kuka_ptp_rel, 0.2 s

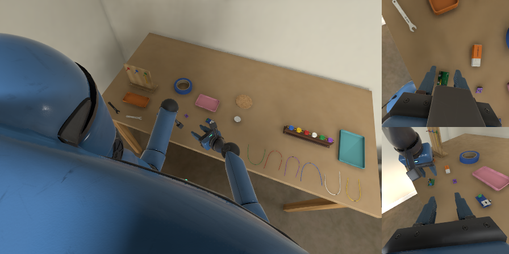R joints -39 7 70 55 -35 112, 442 210 91, 27 82 -50, 95 -31 0, 46. L joints 20 -1 89 -17 -74 50, 437 412 43, 14 34 -93, 92 -38 0, 46. Torso joints 798. Camera 84 33 904, 39 24 -89, 52 -85 0

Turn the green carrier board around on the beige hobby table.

R: PTP_REL {A1 0.00, A2 0.04, A3 -0.07, A4 0.02, A5 0.01, A6 -0.02}
L: PTP_REL {A1 0.02, A2 0.45, A3 -2.95, A4 -0.21, A5 2.37, A6 0.72}
L: GRIP(38.0)
